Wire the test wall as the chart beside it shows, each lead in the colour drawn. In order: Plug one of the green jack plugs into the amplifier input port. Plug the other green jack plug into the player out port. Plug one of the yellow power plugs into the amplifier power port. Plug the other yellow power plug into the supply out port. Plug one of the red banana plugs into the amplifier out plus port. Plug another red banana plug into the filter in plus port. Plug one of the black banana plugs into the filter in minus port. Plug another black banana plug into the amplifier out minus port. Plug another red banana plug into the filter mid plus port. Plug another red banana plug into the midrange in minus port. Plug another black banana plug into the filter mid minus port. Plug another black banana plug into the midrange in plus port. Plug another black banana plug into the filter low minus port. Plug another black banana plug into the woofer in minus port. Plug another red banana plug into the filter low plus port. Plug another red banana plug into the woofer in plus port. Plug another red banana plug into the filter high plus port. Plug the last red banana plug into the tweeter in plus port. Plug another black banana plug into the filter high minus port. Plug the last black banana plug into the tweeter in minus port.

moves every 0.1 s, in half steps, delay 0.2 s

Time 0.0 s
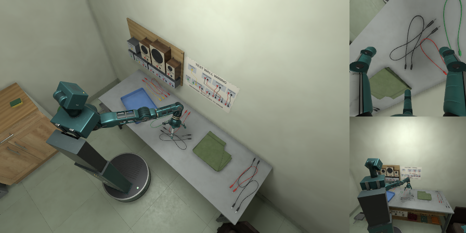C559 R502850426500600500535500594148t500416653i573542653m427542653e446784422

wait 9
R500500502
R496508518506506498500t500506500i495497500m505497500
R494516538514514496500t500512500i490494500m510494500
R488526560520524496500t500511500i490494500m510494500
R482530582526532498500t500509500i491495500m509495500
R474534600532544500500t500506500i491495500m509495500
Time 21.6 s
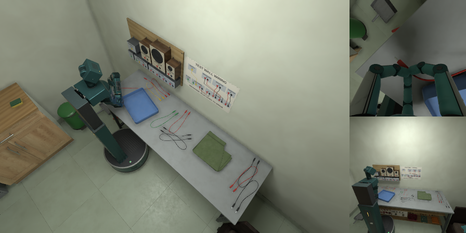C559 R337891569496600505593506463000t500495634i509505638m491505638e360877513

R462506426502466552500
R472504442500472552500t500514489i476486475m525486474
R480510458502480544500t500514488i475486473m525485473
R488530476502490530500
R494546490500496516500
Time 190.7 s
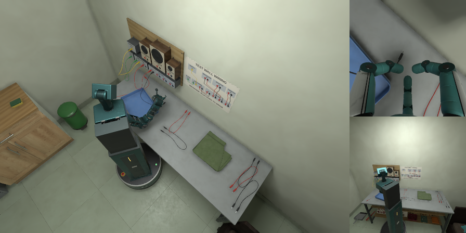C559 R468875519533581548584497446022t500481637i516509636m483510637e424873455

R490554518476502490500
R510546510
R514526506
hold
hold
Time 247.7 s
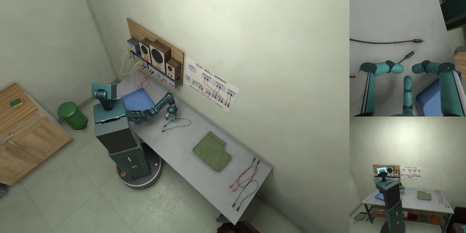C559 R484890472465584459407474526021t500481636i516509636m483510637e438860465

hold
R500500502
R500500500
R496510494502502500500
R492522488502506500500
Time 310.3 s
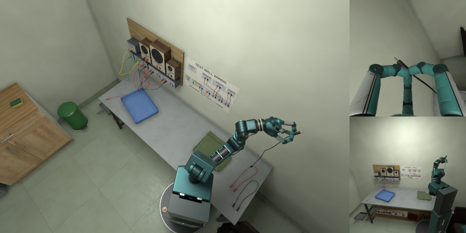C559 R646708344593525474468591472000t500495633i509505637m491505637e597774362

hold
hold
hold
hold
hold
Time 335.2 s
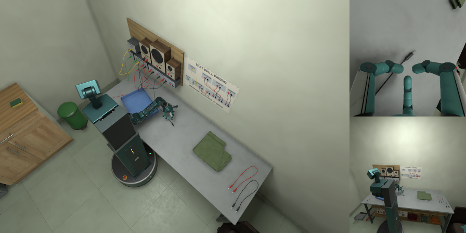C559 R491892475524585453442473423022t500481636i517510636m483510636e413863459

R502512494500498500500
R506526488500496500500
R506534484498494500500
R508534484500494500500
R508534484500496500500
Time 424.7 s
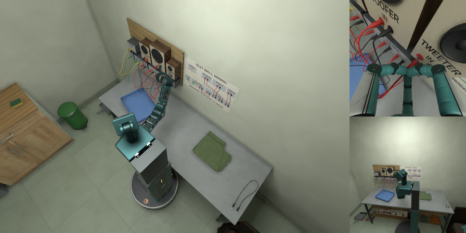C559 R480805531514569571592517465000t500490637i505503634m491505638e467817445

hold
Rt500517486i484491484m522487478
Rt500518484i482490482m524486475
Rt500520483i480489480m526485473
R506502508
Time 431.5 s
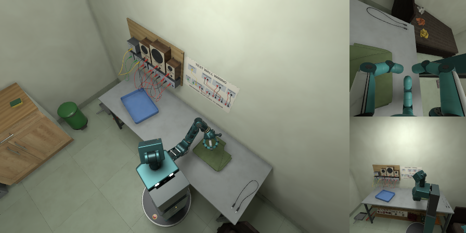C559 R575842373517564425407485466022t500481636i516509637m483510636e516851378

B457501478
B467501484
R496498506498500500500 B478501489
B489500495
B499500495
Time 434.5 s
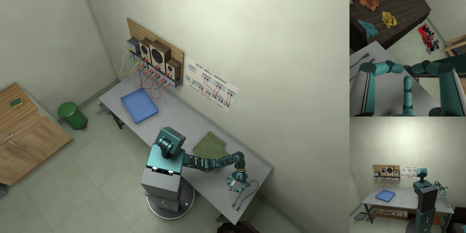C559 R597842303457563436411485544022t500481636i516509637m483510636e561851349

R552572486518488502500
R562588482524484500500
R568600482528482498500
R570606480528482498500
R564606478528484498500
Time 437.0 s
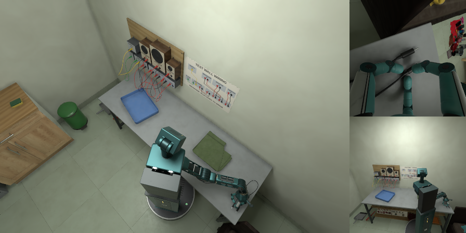C559 R619905286471585456404473511022t500481636i516509637m483510636e555855332

hold
R500504500t500503501i497498500m502499501
R500504502t500505500i495497499m504498500
R500504502t500505500i495497500m504498500
R498506500t500505500i495497500m505497500
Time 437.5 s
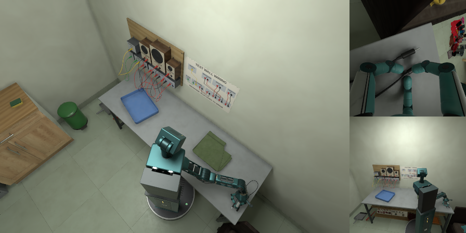C559 R619905286472585456404474511021t500481636i516509637m484509636e555855332

R498506500t500504500i496498500
R496506500t500504500i498499500m502499500
R496508500t500504500i500500499m500500499
Rt500505500m500500499
Rt500505500
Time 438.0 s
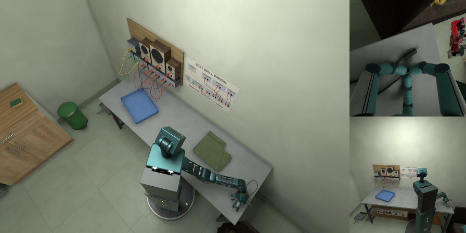C559 R619905286472585456404474511009t500488636i511506637m488507637e555855332

R498506500t500502500
Rt500503497i495497497m506497497
Rt500504496i494496496m507496496
hold
R498502500t500505496i495497498m508496495
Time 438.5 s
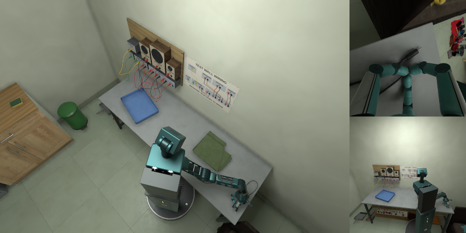C559 R619905286472585456404474511006t500492637i511506636m488507636e555855332

R498498500t500506496i496497498
Rt500506495i495497497m508495494
R500496500t500507495i494497497m509495494
Rt500508494i494496496m510494493
Ri493496495
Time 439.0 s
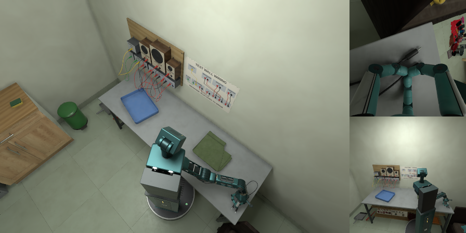C559 R619905286471585456404473511003t500492637i507504634m489506636e555855332

Rt500509494i492496495m511494492
Rt500510493i492495494m512493491
Ri491495493
Rt500511492m513492490
Rt500512491i490494492m514492489
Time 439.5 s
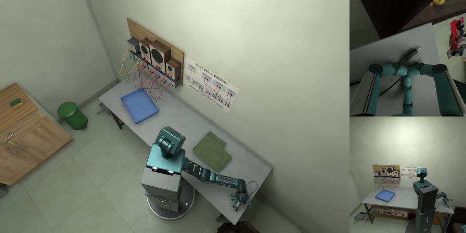C559 R619905286471585456404473511002t500492637i507504634m489506636e555855332

R500496500i489494491m514492488
R500480500t500513490i488493490m515491487
R500458500m516491487
R500430500t500514489i487493489m516491486
R500406500500500496500i487492488m517490485
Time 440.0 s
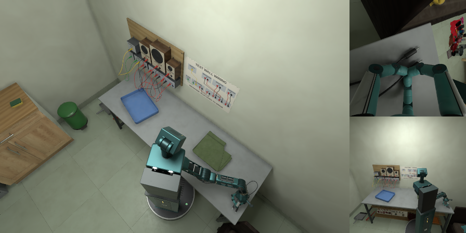C559 R619903286471585456404473511002t500492637i506504634m490506637e555855332

R502388500502500488500t500515488
R502376498502498482500i486492487m518490484
R502368498504498478500t500516487i485491486m519489483
R500368500506496476500
R500370500508496478500t500517486i484491485m520489482
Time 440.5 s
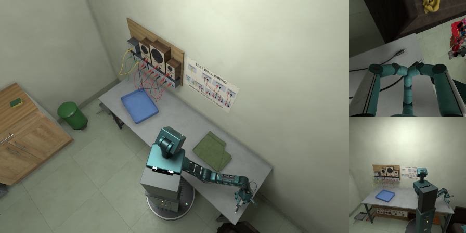C559 R619878286479587456402482510001t500492637i506504634m490506637e557852331

R502370500508496480500i483490484m520488481
R506368500508494482500t500518485m521488480
R506370500510492482500i482490483m521488479
R508370498510492482500t500517486i484491485m519489482
R508370498510492480500t500516488i485492487m518490484
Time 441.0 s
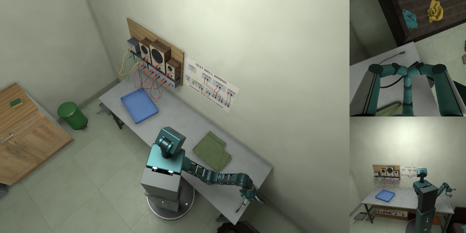C559 R621843286500592461400501505001t500492637i506504635m490506637e563840324

R508370500508492480500
R508370502508492480500
R510370502510490478500t500516487
R512372500512488476500m518489483
R512372498514486476500
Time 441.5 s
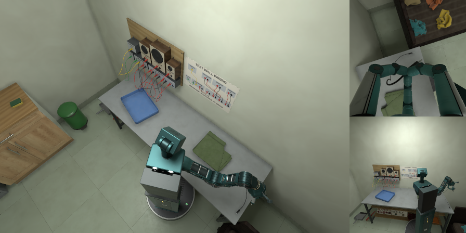C559 R623808286519593470402519498001t500492638i506504635m490506637e569817316

R512370502518484476500t500518485i483490484m520488480
R508372510520480476500t500519483i481489481m522487477
R502374520520478474500t500521482i479488479m524486475
R492384540514474474500
R480396562508468472500
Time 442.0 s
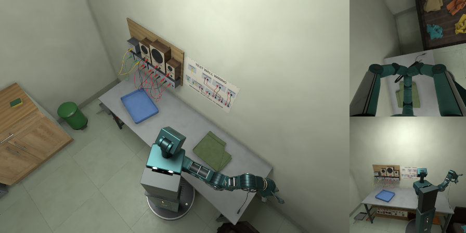C559 R627774288541590487409540489001t500492638i506504635m490506637e565790307

R468420586498464474500t500520482i481489480m523487476
R458446604488460476500i480488479m524486476
R454468616480458476500t500521481i479488478m524486474
R452484620478456478500
R452492620480452480500
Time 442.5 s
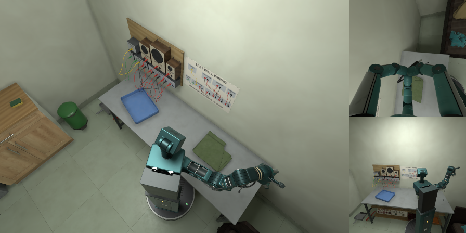C559 R621749307562578505427559465001t500492638i506504635m490506638e562779305

R454492620484450482500
R452492618488448482500
R452490618490448484500
R450490618490452484500
R450488620490454482500
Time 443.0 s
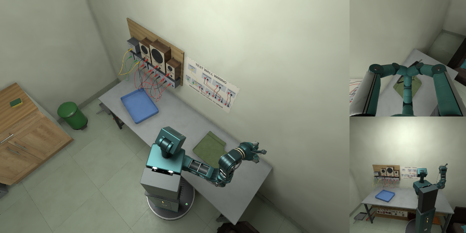C559 R609745339571567522463562431001t500492638i506504635m490506638e567783311

R448490618490456480500
R446490616492458478500
R444490616494462478500
R444492616494464478500
R442492616494464480500t500520482i480489480m523487476
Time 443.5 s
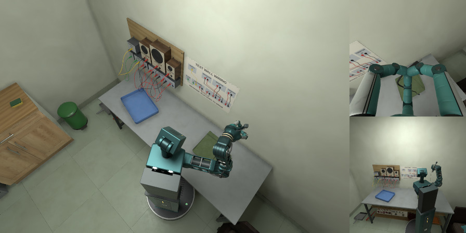C559 R595742370568558544505557418001t500492638i506504635m490506638e572782325

R442490614494464482500t500517486i484491485m519489482
R440488614496464482500i485491486
R440488612496464482500
R438488612498466480500
R436488612498468478500
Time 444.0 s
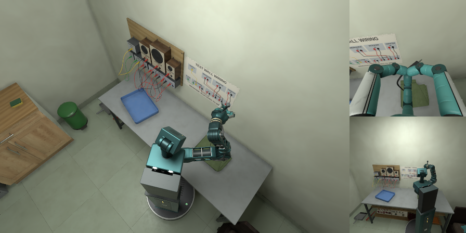C559 R579739401561549563541548423001t500492638i506504635m490506638e576781352

R436488610498470474500
R434488608498474470500
R436490600500476472500
R440490592500478476500
R450490576498482480500
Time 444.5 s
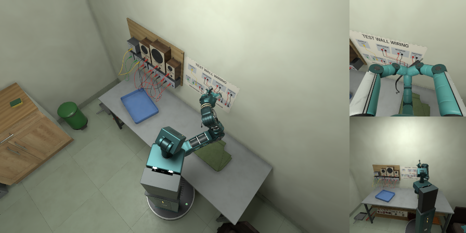C559 R562736431551538577570533437000t500492638i506504636m491505638e568781386

R458492564498484486500
R466494548498488490500
R476496536498490494500
R486498520
hold
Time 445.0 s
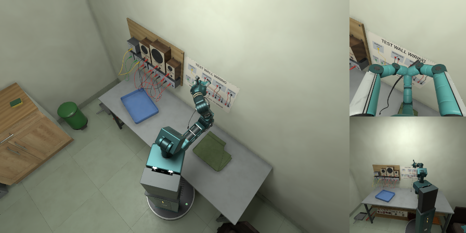C559 R549734451543532584584520450000t500492638i506504636m491505638e554782407

hold
hold
hold
hold
hold
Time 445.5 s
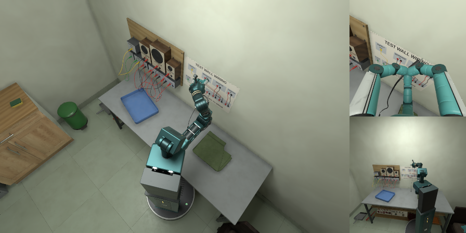C559 R547733454541532585585519452000t500492638i506504636m491505638e552782409

hold
hold
hold
hold
hold
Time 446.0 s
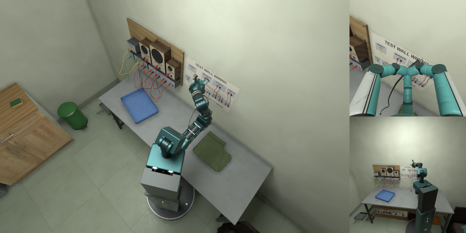C559 R547733454541532585585519452000t500492638i506504636m491505638e552782409

hold
hold
hold
hold
hold
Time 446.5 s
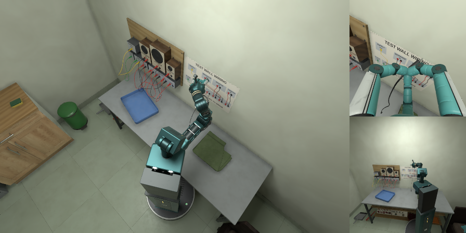C559 R547733454541532585585519452000t500492638i506504636m491505638e552782409

R502512496498498498500
R506530492498494496500
R508548490496492494500
R506562490494492492500
R496580498494492494500
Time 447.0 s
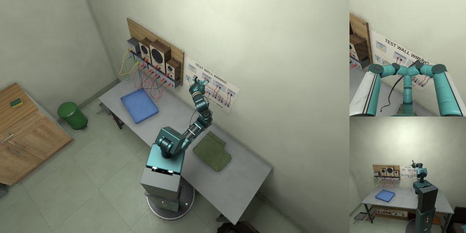C559 R548736453540532586587517453000t500492638i506504636m491505638e554784408

R484592510494494498500i483490484m519489481
R464588540494494504500t500519484i482489482m521488479
R446580568496496510500t500521482i480488479m523487476
R430568586496498514500t500520483i480489480
R422562588496500514500t500517486i484491485m519489482
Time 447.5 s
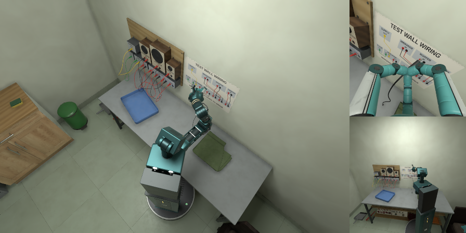C559 R545757455536534587590512458000t500492638i506504636m491505638e553803411

R420566582494498512500i483490484m519489481
R422574574492498508500t500519484i481489482m521488479
R424580566490496504500i482490482
R424586560490494502500t500517486i484491485m518489482
R424592556488494504500
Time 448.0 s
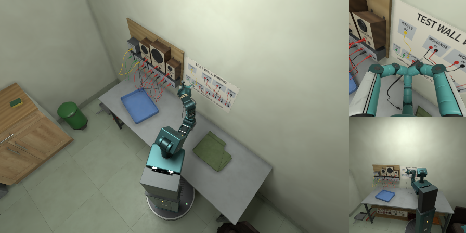C559 R525776477530542586589520459000t500492638i506504636m491505638e526821426

R426594552486494504500
R428592554486494504500
R430592556488494504500
R430594556488492504500i483490484m519489481
R428594556488492504500t500519483i481489481m521488478
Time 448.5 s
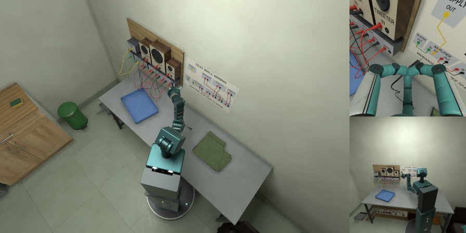C559 R505800492524553581590518461000t500492638i506504636m491505638e505838426

R422590546488492506500t500521482i480488479m523487476
R418588538486492506500t500521481i479488477m524486474
R430580538486492504500
R452568542488492502500t500520483i481489480m522487477
R490540542492494502500t500521481i479488477m524486474
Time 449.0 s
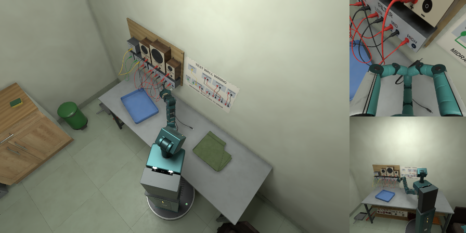C559 R485825505517564575592517465000t500492638i506504636m491505638e491848421

R520512538
R524496524
R512496508t500519484i482490482m520488479
Rt500517487i484491486m518490483
Ri484491485
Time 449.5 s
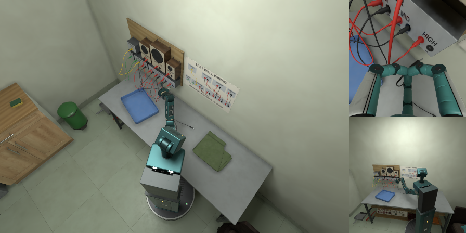C559 R482835515513569571593516467000t500493638i506504636m491505637e491846422

hold
hold
hold
R506500508498498502500
R512502518496494504500
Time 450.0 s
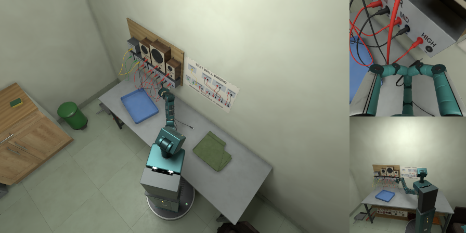C559 R482835515513568572593516467000t500493638i506504636m491505638e491846422

R520502524494492506500
R522502522494492506500
R520498520
R514500516
R510500512
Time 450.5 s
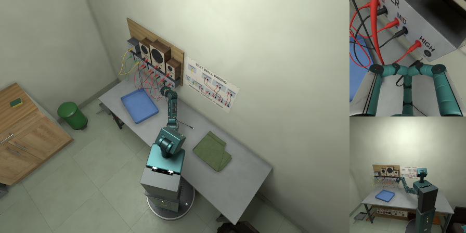C559 R485835519507571570594518471000t500493638i506504636m491505638e495842425

R508500508
R510498508t500518485i483490483m519489481
R512500510t500519483i481489481m521488478
R512502510t500521481i479488478m523487475
Rt500522481i478488477m524486474
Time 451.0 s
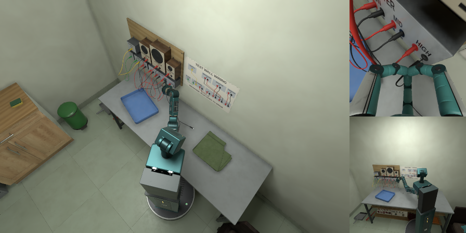C559 R487835522506572569594519472000t500493638i506504636m491505638e497839426

R514504508
hold
hold
R510504504
R502504496
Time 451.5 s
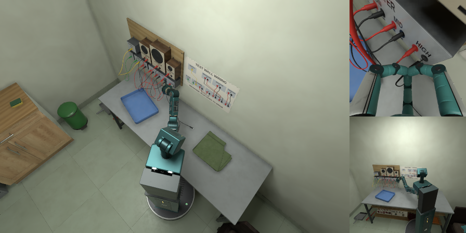C559 R487835522506572569594519473000t500493638i506504636m491505638e497839426

R492504490
R484504484t500521481i479488478m523487475
R482500482t500518485i483490483m520489481
R484498484t500517486i484491485m518489482
R490498492
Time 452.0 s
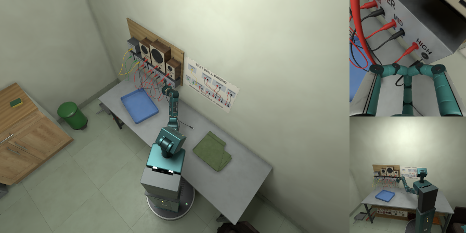C559 R486835520507572569594519472000t500493638i506504636m491505638e496841425

R496502498
hold
R502500500
hold
R508498504
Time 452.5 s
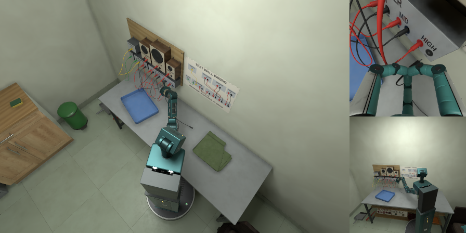C559 R484835518507572569594519472000t500493638i506504636m491505638e495842425

R514500512500498500500
R516500516
R512498514
R508498510
R506500506
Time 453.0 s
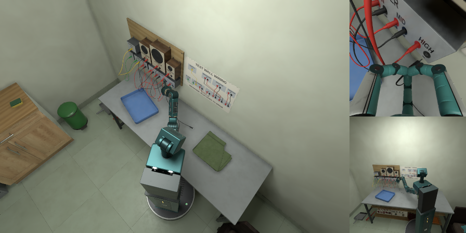C559 R486835520506572569594519473000t500493638i506504636m491505638e496841425

R506500506
R506498506
R510500508502500498500t500519484i482490482m520488479
R512502510t500520483i480489480m522487477
Rt500522481i478487477m524486474
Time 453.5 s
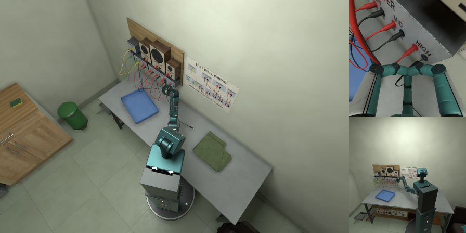C559 R487835522506572569594519473000t500493638i506504636m491505638e497839426

hold
R514504508500502500500
hold
hold
R508506504
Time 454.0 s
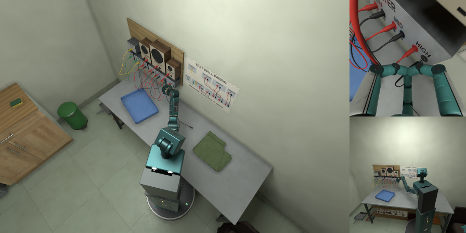C559 R487835522506571570595518474000t500493638i506504636m491505638e497839426

R502506498
R492506490
R486502484
R482500482t500520482i480489479m522487477
R484498486t500517486i484491484m518489482
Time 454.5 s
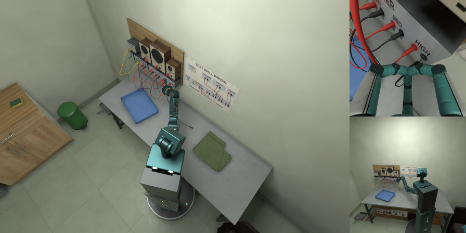C559 R487835521506571570594518473000t500493639i506503636m491505638e497840426

R488498492
hold
hold
R502500500
R502500498
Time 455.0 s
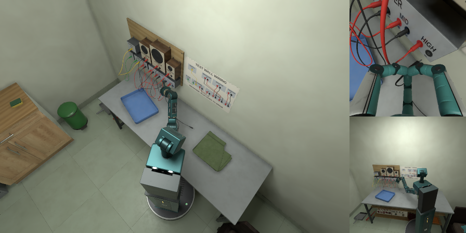C559 R484835518507571570594518473000t500493639i506503636m491505638e495842425

hold
R504496492500496500500
R510490482502494498500
R520486466504488498500
R524486454506484498500
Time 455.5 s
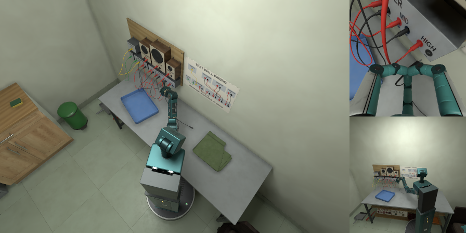C559 R484835518506571570595518474000t500493639i506503636m491505638e495842425

R528500442506478494500t500519484i482490482m520488480
R526522432504470490500t500520482i480489479m522487477
R514552434504468484500t500522481i478488477m524486474
R500582440504468480500t500522480i478487476
R484604446500468478500
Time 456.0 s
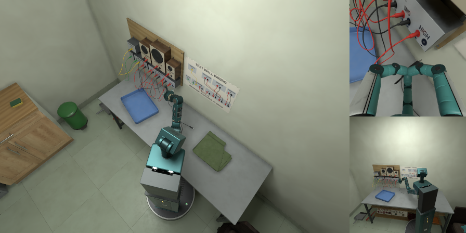C559 R490834505497567574599514491000t500493639i506503636m491505638e503849419

R476608450496470478500
R478610448498470478500
R484608444500468480500t500521482i480488479m522487476
R488608440504466482500t500522481i478488477m524486474
R488604440508466486500
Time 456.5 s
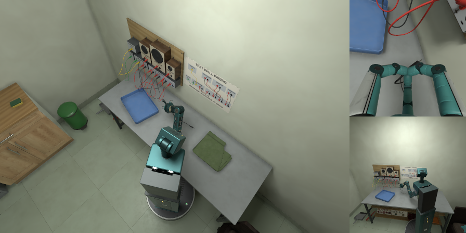C559 R486860490489568573598495520000t500493639i506503636m491505638e502865404

R478594464498470482500t500519484i482490482m520488480
R466578502484476474500t500517486i484491484m519489482
R460560526472484468500t500519484i482490482m520488480
R464550528468492468500t500520483i480489480m522487477
R478546516476498476500t500522481i478488477m524486474
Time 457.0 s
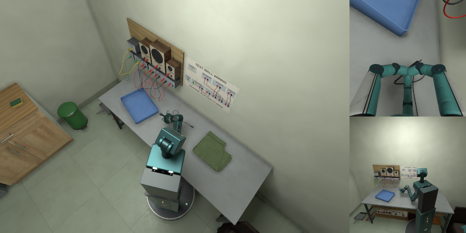C559 R481886480481572567586479546000t500493639i506503636m491505638e498874393

R492550500486498488500t500522480i478487476
R500546494i479488477
R500540496498500500500t500519484i482490482m520488479
R500526498t500517486i484491484m519489482
R500512500
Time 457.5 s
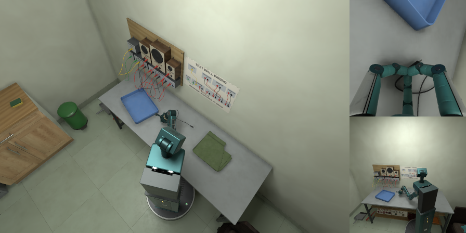C559 R476900482492585553580473554000t500493639i506503636m491505638e493870400

hold
hold
R500498500
R500498500t500514488i487493487m515491485
R500498498t500502494i498499494m505497492
